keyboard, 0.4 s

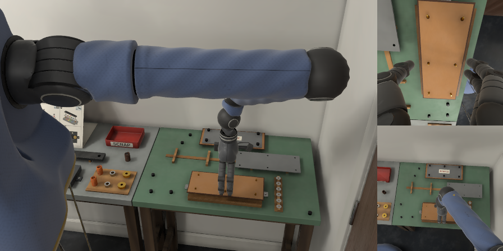R 116 1019 1118, 1 100 1, -18 1 -98, 122, tips 0 -73 176, 15 71 178, -15 72 178. Base. Camera 1909, -2 57 82, 100 3 0

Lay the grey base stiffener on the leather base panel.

> d59 w48 q1 x5 middle 0 -1 0
